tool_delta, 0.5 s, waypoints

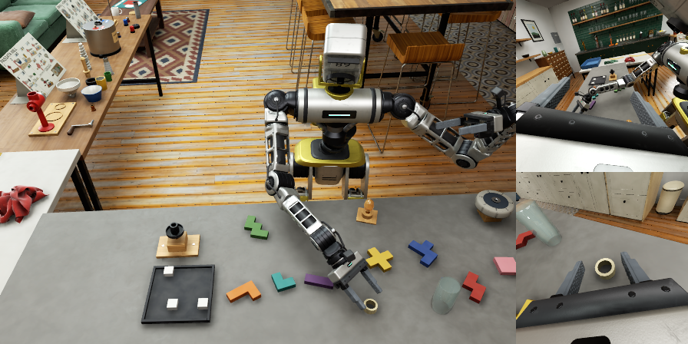R 288 1042 687, 59 50 -63, -73 1 -68, 67. L 542 683 1008, -98 7 -17, -13 43 89, 110. Base. Camera 1088, -2 64 77, 100 3 0

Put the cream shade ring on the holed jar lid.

R486502516500500500486 B499500500
